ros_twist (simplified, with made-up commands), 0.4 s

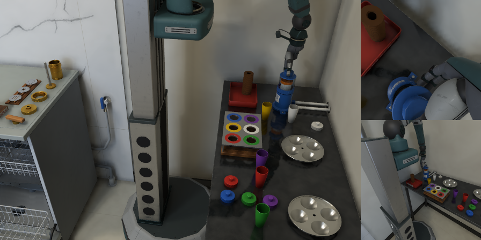R 490 157 1023, -5 -60 -80, 7 80 -60, 67, tips 15 6 125, 22 88 126, 4 89 125. Camera 242 -1271 1766, -13 80 -58, 99 16 0

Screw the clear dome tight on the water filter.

twist: {linear: {x: 0.016, y: -0.005, z: -0.001}, angular: {x: 0.00, y: -0.01, z: -2.10}}
gripper: {position: 0.052}
thumb: {thumb_x: 0.000, thumb_y: 0.000, thumb_z: 0.000}
index: {index_x: 0.000, index_y: 0.000, index_z: 0.000}
middle: {middle_x: 0.000, middle_y: 0.000, middle_z: 0.000}
